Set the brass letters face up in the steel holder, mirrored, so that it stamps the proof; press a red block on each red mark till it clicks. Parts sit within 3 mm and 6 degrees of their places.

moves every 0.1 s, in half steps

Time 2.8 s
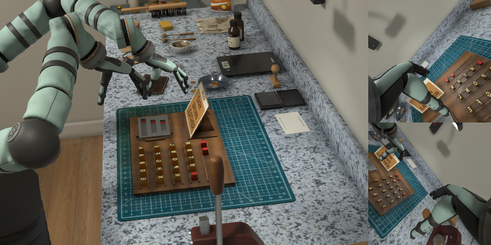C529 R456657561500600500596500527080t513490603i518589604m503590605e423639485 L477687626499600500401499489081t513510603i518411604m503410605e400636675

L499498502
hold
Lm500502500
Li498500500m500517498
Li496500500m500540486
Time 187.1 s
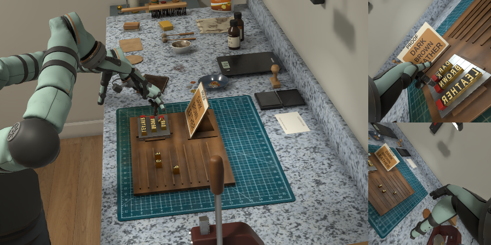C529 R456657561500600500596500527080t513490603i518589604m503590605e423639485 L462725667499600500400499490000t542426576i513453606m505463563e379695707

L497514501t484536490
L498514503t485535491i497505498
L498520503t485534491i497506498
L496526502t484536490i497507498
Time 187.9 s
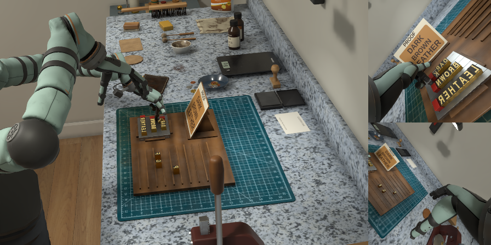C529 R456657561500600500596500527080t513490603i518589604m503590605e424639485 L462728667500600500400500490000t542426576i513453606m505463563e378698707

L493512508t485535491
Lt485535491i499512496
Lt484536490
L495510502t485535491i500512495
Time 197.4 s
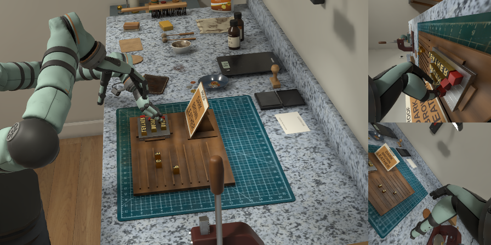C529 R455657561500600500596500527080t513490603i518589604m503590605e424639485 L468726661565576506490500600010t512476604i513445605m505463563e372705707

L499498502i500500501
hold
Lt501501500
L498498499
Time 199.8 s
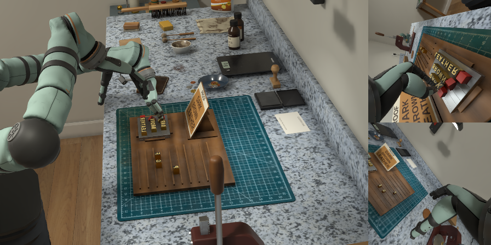C529 R456657561500600500596500527080t513490603i518589604m503590605e423639485 L469725661538593503490501600000t513467603i514456605m505463557e384696704

L506494501498500531500t500499500
L507494499497500530500
L507496499497500530500t500499500
L507498499498500529500t500498501i500501501m500500506
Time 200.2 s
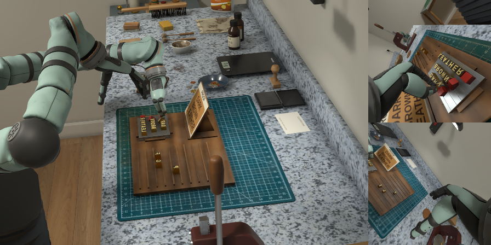C529 R456657561500600500596500527080t513490603i518589604m503590605e423639485 L470725662515599501490501600000t513468604i514457604m505463557e393690697

L504498500499500522500
L504500500499500518500t500497500m500500505
L503500499499500513500i500501500
L500500500501498507500t501495498i501506498m500500499
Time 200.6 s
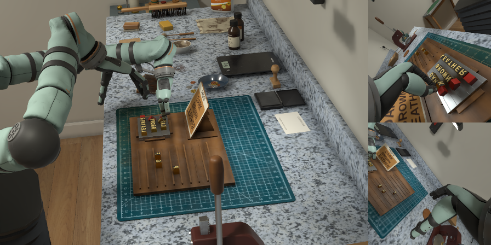C529 R456657561500600500596500527080t513490603i518589604m503590605e423639485 L471725662500600500491500600000t513467604i514457606m505463562e400687691

Li501505498m500500497
L497498501500500500500
Lm500500497
Lt500496499m500500498
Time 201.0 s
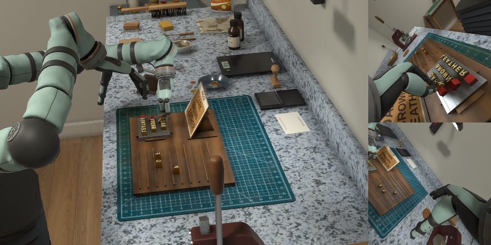C529 R456657561500600500596500527080t513490603i518589604m503590605e423639485 L471725662498600499490500600000t513466604i514457605m505463559e400687691

L497496501
L497490501t500501500i500499500m500500501
L495484502498500495500t500507500i499491500m500500503
L485484503496498482500t500511500i498487500m500500504
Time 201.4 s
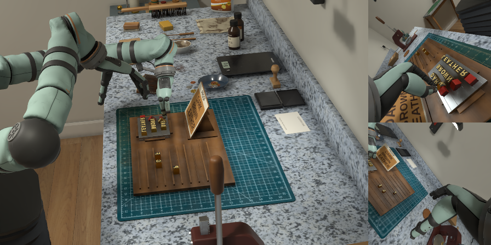C529 R456657561500600500596500527080t513490603i518589604m503590605e423639485 L471724662500600499490501599000t512468604i514456605m505463559e400687692

L475488507493496471500
L470492508492496466500i499493500
L472494509492498466500
L473498508492498466500
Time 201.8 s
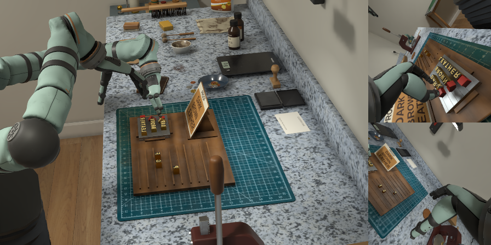C529 R455657561500600500596500527080t513490603i518589604m503590605e423639485 L467722663524597495488508599010t512477604i513445605m505463562e386693703

L473502508492496466500
L474504509491496467500
L474506509491498467500
L474508506492498466500
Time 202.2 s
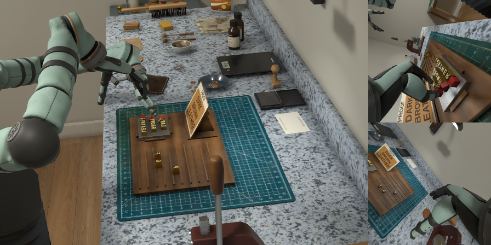C529 R456657561500600500596500527080t513490603i518589604m503590605e423639485 L462723665548587490489517598011t513477604i513444605m505463562e372702709

L476508505494498469500
L486506504497498485500
L496506500
L499504497498500499500
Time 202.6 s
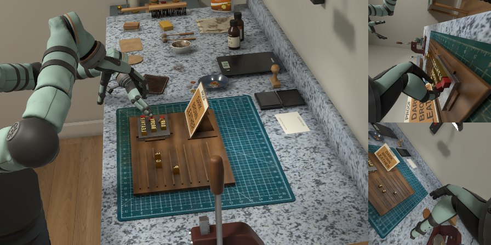C529 R455657562500600500596500527080t513490603i518589604m503590605e423639485 L460725666560579489490521597011t513477604i513444605m505463562e364707709

hold
L498496499
hold
hold
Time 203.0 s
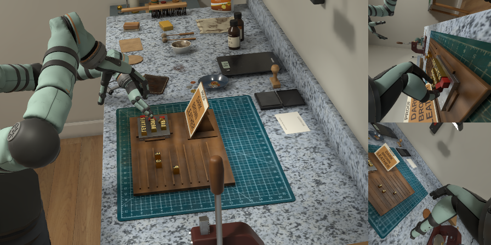C529 R456657561500600500596500527080t513490603i518589604m503590605e423639485 L460725666560579488490522597011t513477604i513444605m505463562e364708709

L498502499502500501500
L498504499
L498502499
L498500499
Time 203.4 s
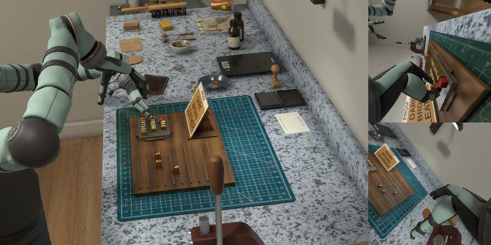C529 R456657561500600500596500527080t513490603i518589604m503590605e423639485 L460726666560579489490521597011t513477604i513444605m505463562e364708709

hold
L497498498
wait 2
Lt500498500i500502500
Lt500495500i500504500
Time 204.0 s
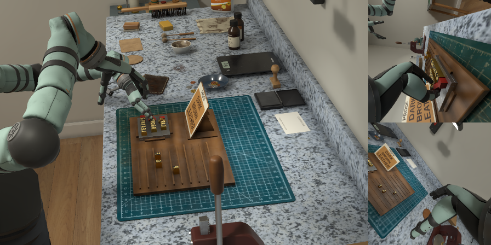C529 R456657561500600500596500527080t513490603i518589604m503590605e423639485 L460726666560579489490521597011t513477604i513445605m505463562e364708709

hold
Lt500496500i500505500
Lt500496500i501505500
Li501505500
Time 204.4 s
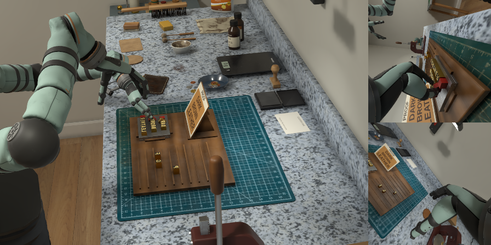C529 R456657561500600500596500527080t513490603i518589604m503590605e423639485 L460726666560579488490521597004t513472604i513448606m505463562e364708709

Lt500496500i501506500
Lt500501500i501507500
Lt501497499i501505498
Lt500494498i501508497m500500498
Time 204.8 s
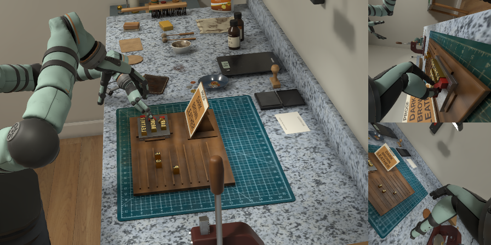C529 R455657561500600500596500527080t513490603i518589604m503590605e424639485 L460726666560579488490521597003t513472605i513450607m505463562e364708709

Lt501493498i501506497m500500497
L499498502t500492498i501508497
L499498502500500504500i501508498m500500497
L502496501499500518500
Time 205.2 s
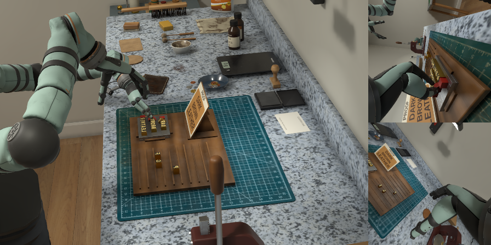C529 R456657561500600500596500527080t513490603i518589604m503590605e424639485 L460726666559580488490521597001t513470604i513450606m505463559e364708709

L503494499498500529500t500494499m500500497
L505494498497500533500t500495499i501507498
L507494499496500535500
L507494499495500536500
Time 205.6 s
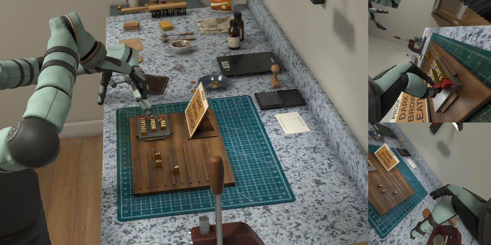C529 R456657561500600500596500527080t513490603i518589604m503590605e424639485 L460726666538591486485521597001t513471605i513451606m505463557e373701709

L506494501495500536500
L508496502496500535500
L509496500498500536500
L507498499499500534500
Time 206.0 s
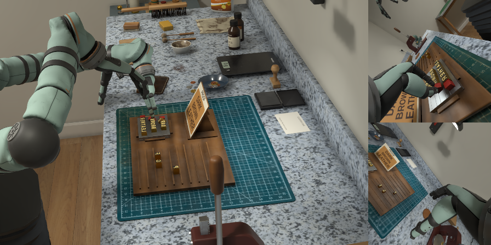C529 R456657561500600500596500527080t513490603i518589604m503590605e423639485 L461725666512598483480519596000t513470605i513453605m505463556e383695705

L507500499498500531500
L507500499497500526500m500500501
L505500498497500521500i501504499
L501500498499500513500t500495499i501505499m500500499
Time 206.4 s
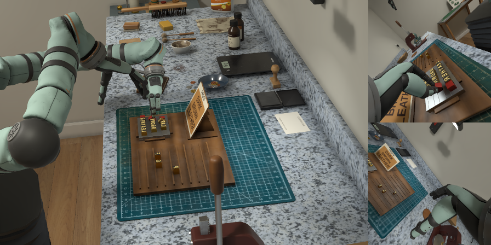C529 R456657561500600500596500527080t513490603i518589604m503590605e423639485 L463726666491598481477516596000t513469604i514454605m505463557e392691699

Lm500500499
hold
Lt500495499i500504499
hold
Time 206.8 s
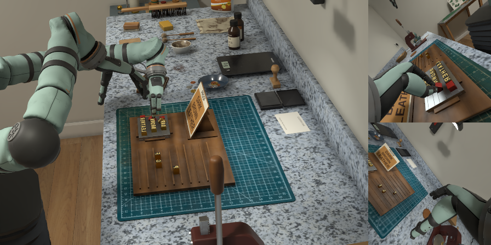C529 R456657561500600500596500527080t513490603i518589604m503590605e423639485 L463726666489598482476515596000t513467604i514456605m505463556e392691698

Li501505498
hold
hold
hold
hold
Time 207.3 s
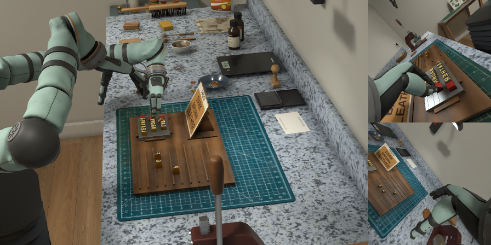C529 R456657561500600500596500527080t513490603i518589604m503590605e423639485 L463726666489598482476515596000t513467604i514456605m505463556e392691698

hold
hold
hold
hold
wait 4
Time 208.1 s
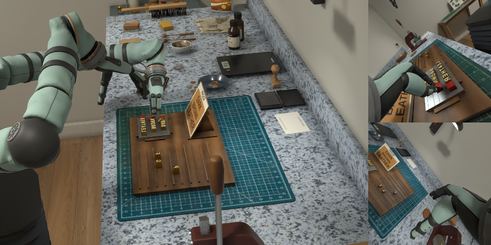C529 R456657561500600500596500527080t513490603i518589604m503590605e423639485 L463726666489598482476515596000t513467604i514456605m505463556e392691698

hold
hold
hold
hold
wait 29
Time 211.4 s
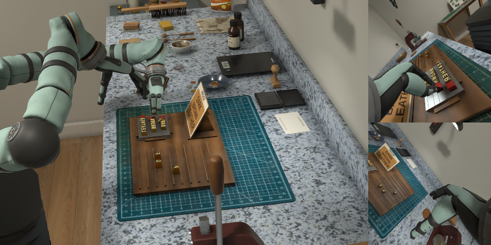C529 R456657561500600500596500527080t513490603i518589604m503590605e423639485 L463726666489598482476515596000t513467604i514456605m505463556e392691698

hold
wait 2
L498490499i500503499
L498482499500496500500t500499500i500501500
L498482499503484499500t500503500i499496500m500500502
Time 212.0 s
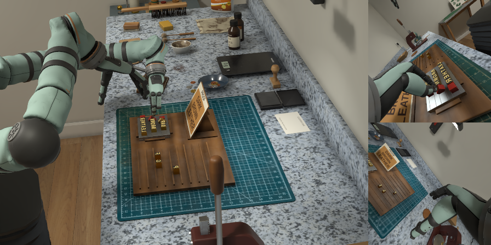C529 R456657561500600500596500527080t513490603i518589604m503590605e423639485 L463724666489598482473515595000t513466604i514456605m505463556e392690699

L500486500504470500500t500509500i499491500m500501503
L500488500504464500500t500510500i499489500m500501503
L500488500506464501500m500501503
L503490499506464501500m500500502e475484520
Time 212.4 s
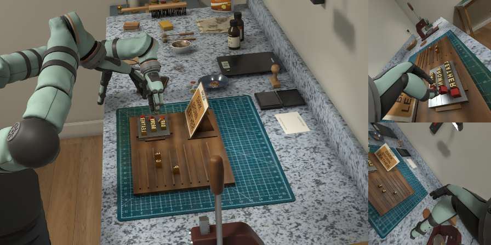C529 R455657561500600500596500527080t513490603i518589604m503590605e423639485 L464722666493598484449510585008t512476604i513446605m505464560e386689704

L504494498504462500500m500500502
L504496498504462500500
L504498498506464501500m500499502
L505498498507464499500
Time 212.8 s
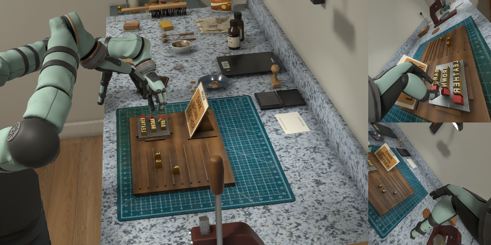C529 R456657561500600500596500527080t513490603i518589604m503590605e423639485 L465722666496599487427506568010t513477604i513445605m506464562e381685708

L505496498507462499500
L506496497504462500500
L506496497504464500500
L506496497506464501500
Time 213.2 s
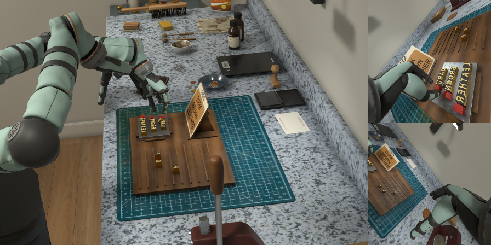C529 R456657561500600500596500527080t513490603i518589604m503590605e423639485 L467722666499600491411503545010t513477604i513445605m506463562e380682709

L506496497506462501500
L505496498506462501500
L504498498506462501500
L502500497506464501500
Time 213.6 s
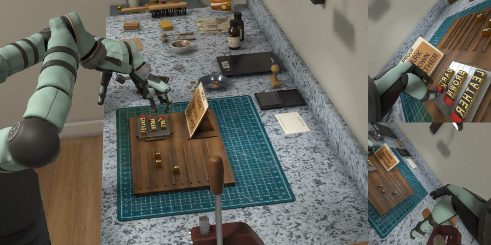C529 R456657561500600500596500527080t513490603i518589604m503590605e423639485 L469722666500600495402501517010t513477604i513445605m506463562e381678709

L501502498507464499500
L501504498507462499500
L501502498506464501500
L499500497503478502500
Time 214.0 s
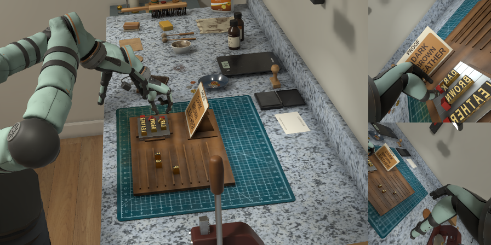C529 R456657561500600500596500527080t513490603i518589604m503590605e423639485 L470723666500600500400500491010t513477604i513445605m506463562e384677707

hold
hold
hold
hold
L497506501
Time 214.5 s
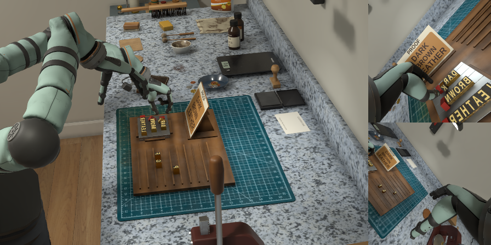C529 R456657561500600500596500527080t513490603i518589604m503590605e423639485 L469723666500600500400500490010t513477604i513445605m506463562e385676706

L496514500
L497514498
L498512499
L498508499
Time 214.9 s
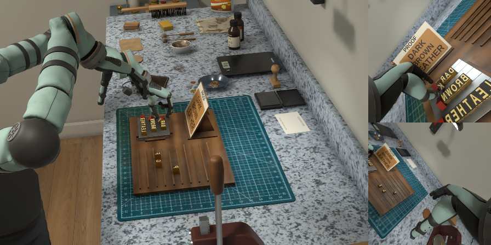C529 R456657561500600500596500527080t513490603i518589604m503590605e423639485 L469727666500600500400500490010t513477604i513445605m506463562e385678706

L497504501
L497502501
hold
hold
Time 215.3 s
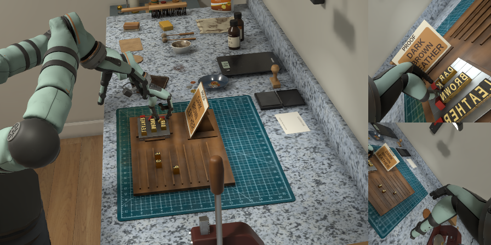C529 R456657561500600500596500527080t513490603i518589604m503590605e423639485 L469728666500600500400500490010t512477604i513445605m506463562e385679706

L498496499
hold
Lt500497500i500502500
Lt500495500i500504500
hold
Li500504500
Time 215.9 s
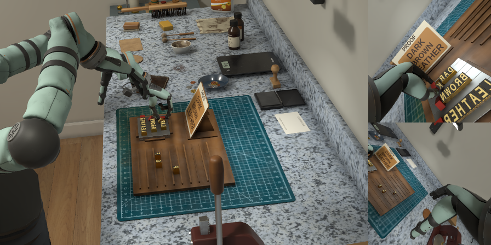C529 R456657561500600500596500527080t513490603i518589604m503590605e423639485 L469728666500600500400500490006t512474605i513447605m506463563e385679706

Lt500499500i500501500
Lt501494498i501505498m500500499
Lt501489497i501509497m500500497
Lt501486495i502512496
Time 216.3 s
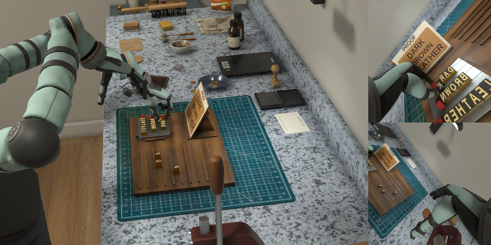C529 R456657561500600500596500527080t513490603i518589604m503590605e423639485 L469728666500600500400500490005t513473604i513449605m506463562e385679706

Lm500500497
L498492499i502512496m500500497
L498486499
L498478499m500500497
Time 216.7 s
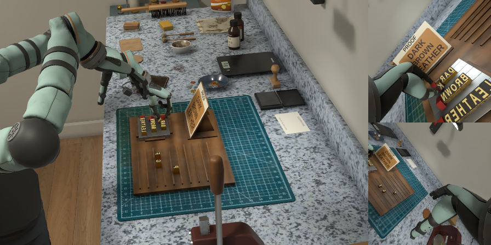C529 R456657561500600500596500527080t513490603i518589604m503590605e423639485 L469727666500600500400500490004t512472604i513449605m506463558e385678706

L498474499
L499472493
L500474484m500500498
L505482464
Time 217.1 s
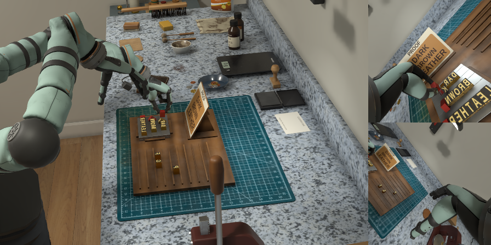C529 R456657561500600500596500527080t513490603i518589604m503590605e423639485 L470721664500600500400500490004t512472604i513449605m506463556e386676706

L510492441
L516494424t502488496m500500498
L518496411
L519498405
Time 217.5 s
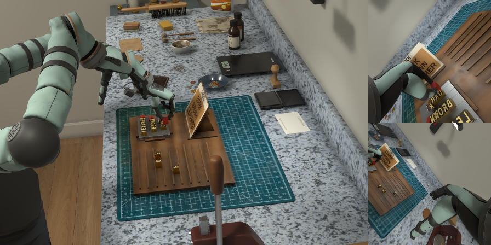C529 R456657561500600500596500527080t513490603i518589604m503590605e423639485 L473721648500600500400500490004t512472604i513449605m506463553e395676698

L518500407
L517506418
L514512430
L507518451
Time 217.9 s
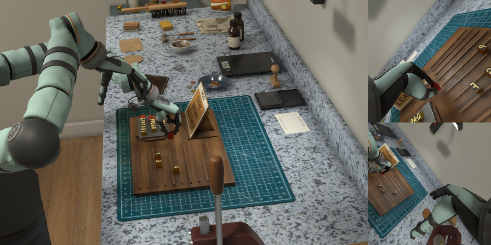C529 R456657561500600500596500527080t513490603i518589604m503590605e423639485 L477723630499600500400499490004t513472604i513449605m506463553e405677685

L503520470
L501512487
hold
hold
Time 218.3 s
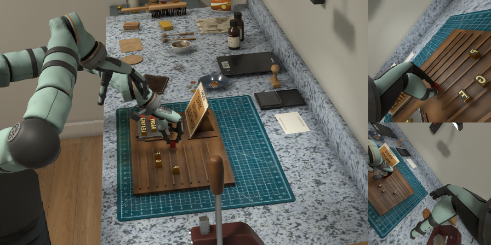C529 R456657561500600500596500527080t513490603i518589604m503590605e423639485 L478726626500600500400500490004t513472604i513449605m506463553e407679682

hold
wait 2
L496498502
hold
L496496502
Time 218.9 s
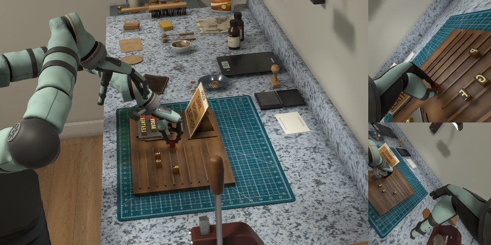C529 R456657561500600500596500527080t513490603i518589604m503590605e423639485 L478726626500600500400500490004t513472604i513449605m506463553e407679682

hold
hold
L498508499503498495500
L498518499506496494500
L497516501505498496500
